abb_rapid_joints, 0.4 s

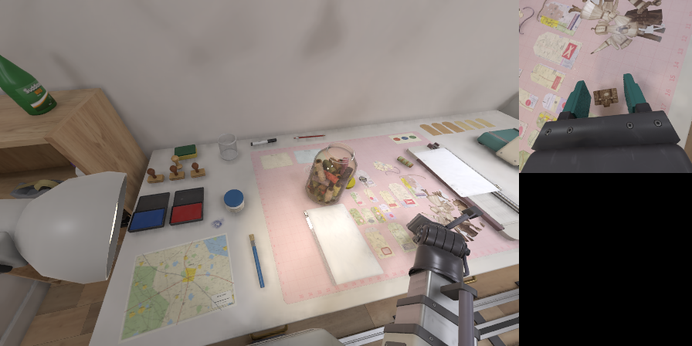R joints -41 36 42 -16 -41 -159, 535 381 36, 69 36 -63, 46 -89 0, 54. Torso joints 434. Base. Camera -30 247 561, 12 65 -75, 98 -19 0
MoveAbsJ [-41.2,35.7,42.3,-16.0,-41.1,-159.2], vmax, fine, tool0;
g_MoveTo 54.0;
Set_torso [434.0];
Set_base [0.0,0.0,0.0];

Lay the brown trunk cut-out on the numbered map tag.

MoveAbsJ [-41.0,46.7,53.2,-12.4,-46.5,-162.1], vmax, fine, tool0;
